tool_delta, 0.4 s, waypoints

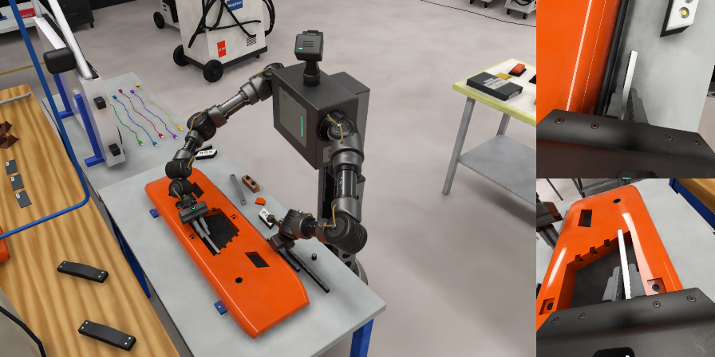R -301 1264 1222, 47 55 -69, -83 0 -56, 13. L -15 1328 1199, -25 91 34, 82 0 58, 11. Base. Camera 1344, -3 63 78, 100 4 0

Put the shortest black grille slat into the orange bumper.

R503500498500500500511 L500500500500500500489 B500500500
